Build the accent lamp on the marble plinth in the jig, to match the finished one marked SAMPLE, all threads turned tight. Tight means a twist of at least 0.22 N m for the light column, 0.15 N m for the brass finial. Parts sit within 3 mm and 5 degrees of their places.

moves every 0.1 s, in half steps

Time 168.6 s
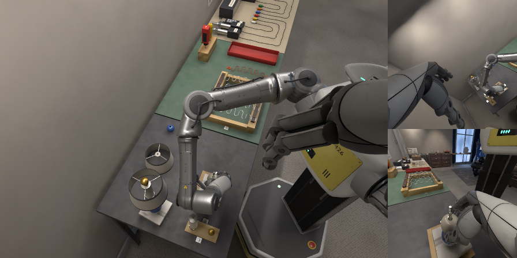C555 R515755365476584548589500545044t513520634i526579635m507580635r488546560e499670395 L535561282500600499589500455104t509510633i525388635m506387635r489387631e600585264

hold
hold
hold
R502500502500502500500t503517497i499491498m500492498
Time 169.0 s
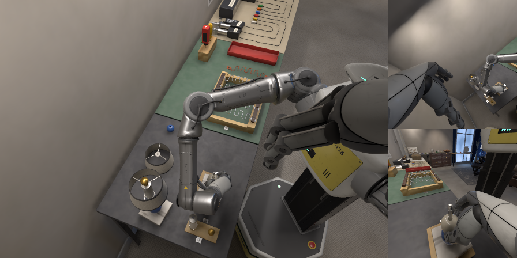C555 R515757365475584548589500546044t513520634i526579635m507580635r488546560e499670395 L535561282500600499589500455104t509510633i525388635m506387635r489387631e600585263

Rt501506500i500497500m500497500
Rt500499500i500501500m500501500
hold
R501500504500502500500i499501500m500501500
Rt500499500i500501500m500501500
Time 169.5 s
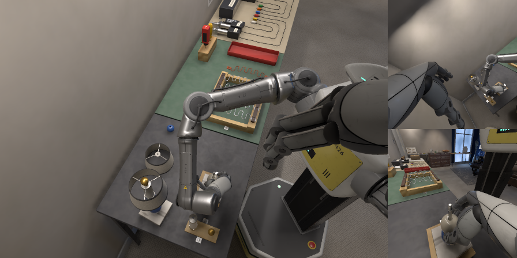C555 R516757365476584548590500544048t513517634i526581635m507582635r488546560e499671396 L535561282500600499589500455104t509510633i525388635m506387635r489387631e600585264

Rt500498500i500503500m500503500
R502494500t499494500i500507500m500506500r500499503
R505468495t499492500i500510500m500509500r500499506
R507440493498496498500t499492500i500510500m500510500r501499506
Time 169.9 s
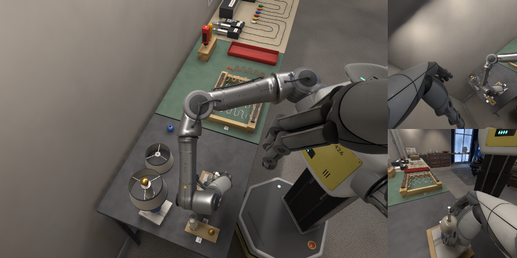C555 R516754365476584548590500544060t512512634i526588636m507588635r488545563e499669396 L535561282500600499589500455104t509510633i525388635m506387635r489387631e600585264

R501422514489488494500r501499506
R488420541482480491500r500499505
R469440573479476486500r500499504
R455466594478474484500e500456614 L502498508500500500500
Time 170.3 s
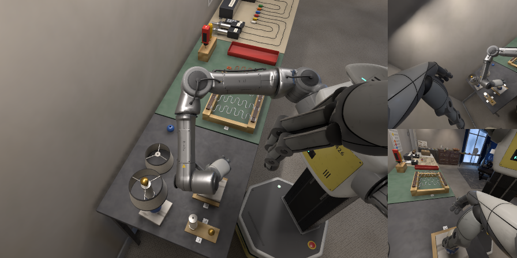C555 R513740371476591535583500556071t511507634i526594635m507595635r489544570e498656409 L535561282500600499589500455104t509510633i525388635m506387635r489387631e600585263

R442496601481476485500
R435516594486482491500
R434526590492484491500
R434528590492484491500
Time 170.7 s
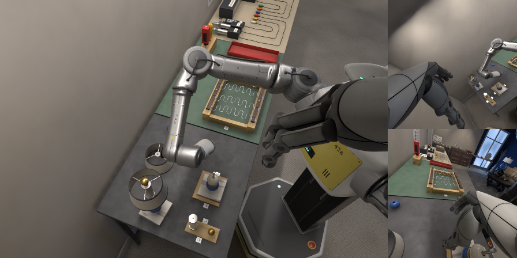C555 R499742390481596521574500567072t511507634i526594635m507595635r489544571e499654431 L535561283500600500589500455104t509510633i525388635m506387635r489387631e600585264

R436530592492486491500
R437530594493488493500
R439534595493490493500e518506560
R443534595493490493500
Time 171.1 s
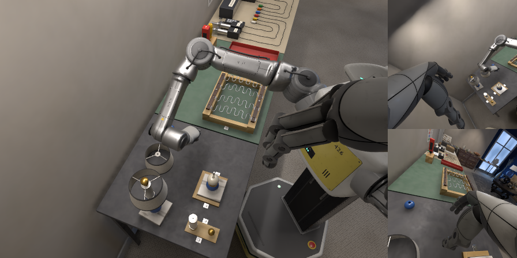C555 R484750411487598512567500574072t511507634i526594635m507595635r489544571e502655446 L535561283500600500589500455104t509510633i525388635m506387635r489387631e600585264

R445536596492492491500
R447538596492494491500
R450540597493496493500
R452540597493496493500
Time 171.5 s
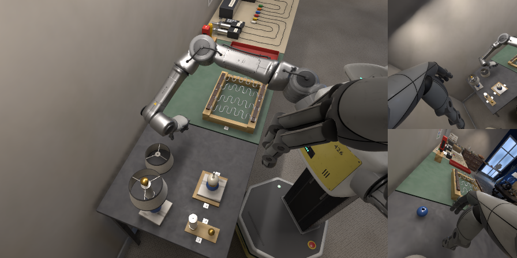C555 R473758431494600506564500577072t511507634i526594635m507595635r489544571e506659457 L535561283500600500589500455104t509510633i525388635m506387635r489387631e600585264

R452542599493498493500
R455540594493498493500
R463534581495498495500
R470526565497498496500
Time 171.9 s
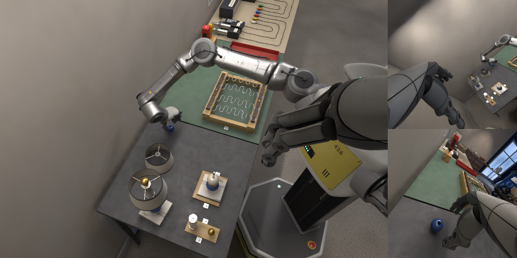C555 R464765447499600501563500578072t511507634i526594635m507595635r489544571e508666462 L535561283500600499589500455104t509510633i525388635m506387635r489387631e600585264

R485514536
R496504511500500500500
hold
hold
